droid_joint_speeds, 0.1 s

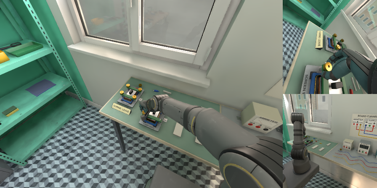R joints -30 10 17 114 6 20 -15, 358 346 57, 0 -2 -100, 57 82 -1, 30, tips 13 18 104, 17 61 106, 3 61 105. Torso joints 440. Base. Head 26 45. Camera 12 195 592, 63 31 -71, 44 -90 0

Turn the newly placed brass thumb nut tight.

[0.73, 0.50, 0.57, -0.52, 0.54, 0.96, -2.11, 0.63, 0.000, 0.000, 0.000, 0.000, 0.000, 0.000, 0.000, 0.000, 0.000, 0.000, 0.000, 0.000, 0.00, 0.00, 0.00]
